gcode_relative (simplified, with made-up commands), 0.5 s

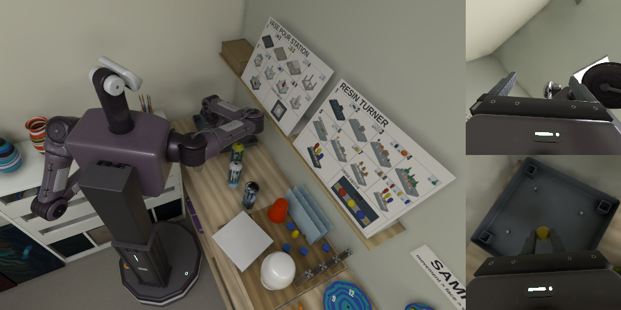R 580 -267 98, 51 -27 -82, -46 -89 0, 28. L 230 184 429, 0 0 100, -95 32 0, 110. Base. Camera -504 -367 1174, 63 0 -78, 11 -99 9

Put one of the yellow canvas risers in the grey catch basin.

T1 G91 G1 X45.8 Y-17.2 Z-8.3 A0.0 B0.0 C3.3 S0.0
